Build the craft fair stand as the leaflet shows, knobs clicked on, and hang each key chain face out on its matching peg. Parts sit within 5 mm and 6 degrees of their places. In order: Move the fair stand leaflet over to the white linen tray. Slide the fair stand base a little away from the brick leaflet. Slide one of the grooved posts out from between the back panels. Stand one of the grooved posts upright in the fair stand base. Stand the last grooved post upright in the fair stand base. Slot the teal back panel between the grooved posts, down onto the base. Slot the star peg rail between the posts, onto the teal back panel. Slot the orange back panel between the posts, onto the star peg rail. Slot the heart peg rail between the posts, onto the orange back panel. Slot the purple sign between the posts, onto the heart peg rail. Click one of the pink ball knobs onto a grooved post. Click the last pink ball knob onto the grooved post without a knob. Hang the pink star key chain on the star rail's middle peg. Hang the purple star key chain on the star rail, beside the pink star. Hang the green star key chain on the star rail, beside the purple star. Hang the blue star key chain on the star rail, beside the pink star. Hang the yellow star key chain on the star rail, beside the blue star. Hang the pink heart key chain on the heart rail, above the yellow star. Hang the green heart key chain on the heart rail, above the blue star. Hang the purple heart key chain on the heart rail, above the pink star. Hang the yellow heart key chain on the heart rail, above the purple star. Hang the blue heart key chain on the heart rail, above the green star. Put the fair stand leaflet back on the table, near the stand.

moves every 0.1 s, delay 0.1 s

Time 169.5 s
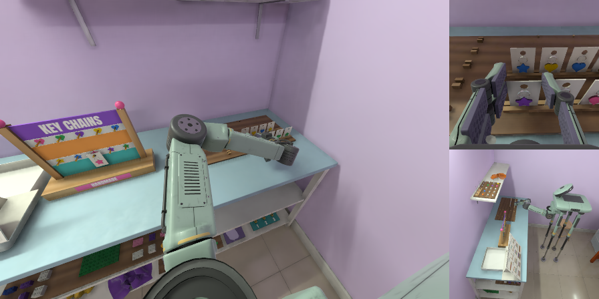C541 R538615404469534589594500533045e474561331 E479542

R500484500
R500473500
R499464500
R497457499
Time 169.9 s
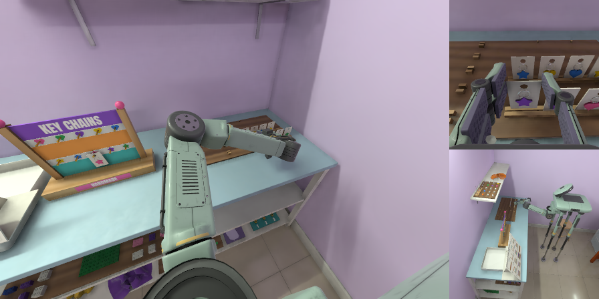C541 R538608404469534589594500533045e474557330 E479542

R492457497
R477469491500499500500e476482486
R462486485e463489483
R449498480e453492477
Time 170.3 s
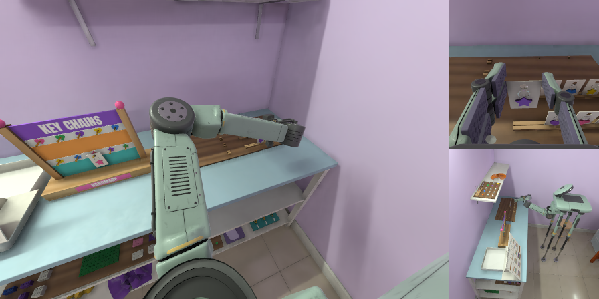C541 R533591402469534589594500533045e467547325 E479542

R442503477500499500500e445502473
R439505476e442511469
R440505477e447507463
R439505476e449501454
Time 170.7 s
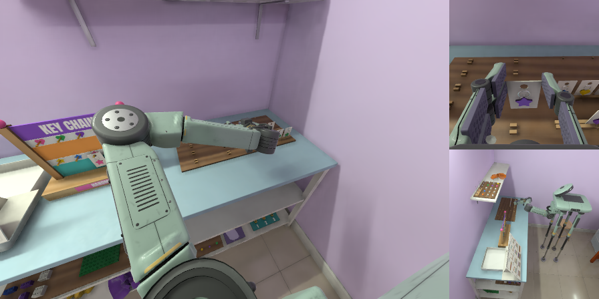C541 R509591392469534589594500533045e444548314 E479542

R438504475499499500500e452498447
R439504476e457499443
R441505477e457512440
R440505476e459523434
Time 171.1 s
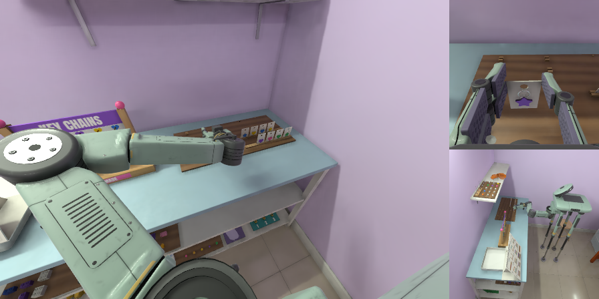C541 R483593381468535588594500534045e423547291 E479542

R439504475e467518427
R439504476500499500500
R439504476
R440504475
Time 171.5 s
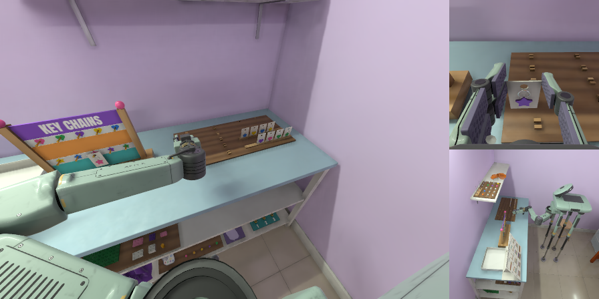C541 R456595371468535588594500535045e409554260 E479542

R439504475
R440504476500499500500
R440504476e509513440
R440504476e511517445
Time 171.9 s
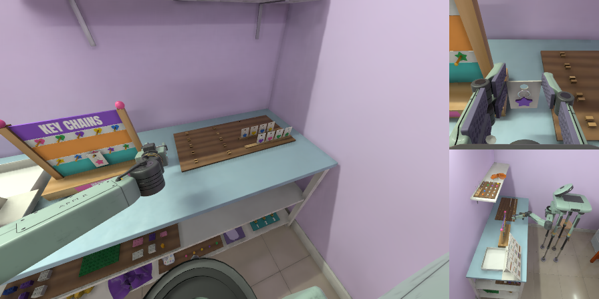C541 R430597360467535587594500535045e408557228 E479542

R440504476e513516453
R439504478e513511463
R442505484500499500500e510501478
R451506501e500497500
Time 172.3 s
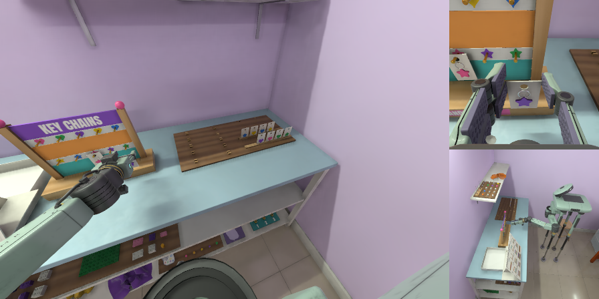C541 R400599349467535587593500536045e414562206 E479542

R461506517e491500518
R475505523e489502525
R487504522e491502521
R495502513e494503515
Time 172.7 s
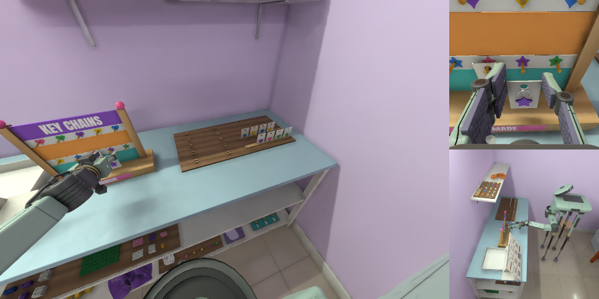C541 R386601354467535587593500536045e412563212 E479542

R499500505e498501504
Re500500500
hold
R500499501
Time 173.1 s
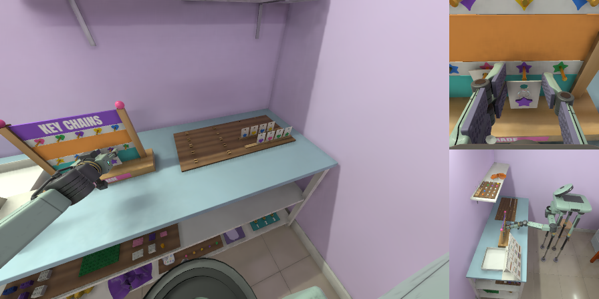C541 R384601358466535587593500536045e410563216 E479542

R499500505
R497501509
R497502509
R497503506500499500510
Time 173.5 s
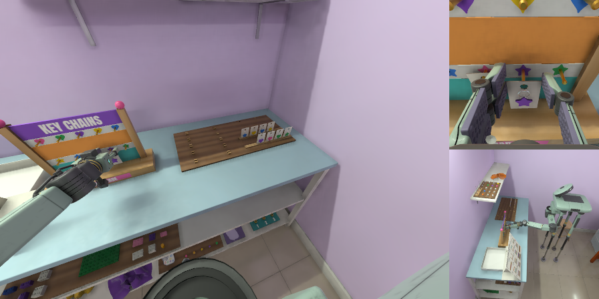C541 R384601360466535587593500536045e410563218 E479542

R499502503500500500507
R500501501500500500500
hold
hold
